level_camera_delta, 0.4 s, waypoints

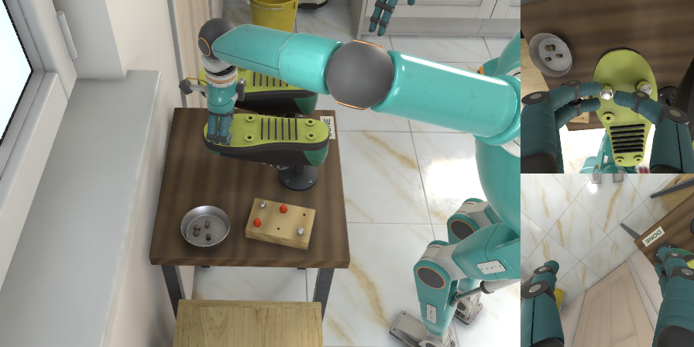R 313 712 1064, 0 100 0, -65 0 -76, 126, tips 0 -75 146, 12 74 147, -12 74 147. L -68 805 773, 0 100 0, 20 0 98, 14, tips 0 16 129, 12 -15 130, -12 -15 131. Base. Camera 971, 0 77 64, 100 -1 0

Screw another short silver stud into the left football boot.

R500500500 L500503499500472500501t500501500i500500500m500500500 B500500500
